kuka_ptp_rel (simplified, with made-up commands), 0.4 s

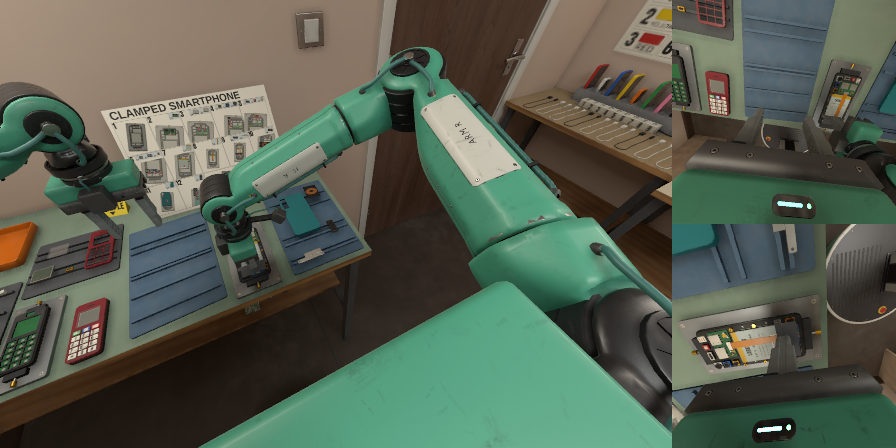R joints 101 15 -114 103 -84 67 -4, 511 4 38, 0 0 -100, -100 1 0, 0. L joints 95 40 -84 103 -85 98 -116, 574 169 193, 0 0 -100, 0 -100 0, 58. Torso joints 583. Base. Camera 126 -34 552, 60 -29 -75, -44 -90 0

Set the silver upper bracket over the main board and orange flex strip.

R: PTP_REL {A1 2.23, A2 2.95, A3 -0.45, A4 2.89, A5 1.02, A6 0.02, A7 -0.72}
L: PTP_REL {A1 -0.02, A2 -0.07, A3 -0.03, A4 0.05, A5 -0.05, A6 -0.02, A7 0.11}
